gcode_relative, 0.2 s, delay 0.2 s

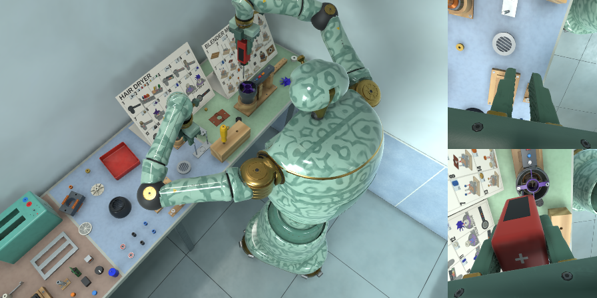R 542 -112 1155, 0 0 -100, -97 -24 0, 42. L 398 285 1048, 0 0 -100, -99 -16 0, 18. Base. Camera -185 541 2029, 41 -29 -86, -63 -77 -4

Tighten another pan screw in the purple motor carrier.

T1 G91 G1 X-27.9 Y-4.4 Z0.2 A0.0 B-0.2 C-2.6 S31.4
